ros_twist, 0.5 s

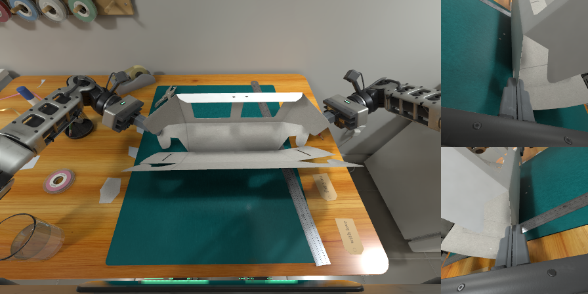R 466 -251 823, -27 91 -30, 92 16 -35, 0. L 456 174 816, -28 -86 -42, -93 13 35, 0. Base. Head 0 54. Camera 113 0 1215, 58 0 -81, 0 -100 0

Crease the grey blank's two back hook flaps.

right_twist: {linear: {x: 0.003, y: 0.000, z: -0.004}, angular: {x: 0.01, y: 0.04, z: 0.04}}
right_gripper: {position: 0.000}
left_twist: {linear: {x: 0.004, y: -0.001, z: -0.004}, angular: {x: 0.00, y: 0.03, z: -0.03}}
left_gripper: {position: 0.000}
cmd_vel: {linear: {x: 0.000, y: 0.000}, angular: {z: 0.000}}
head: {pan: 0.00, tilt: 0.00}
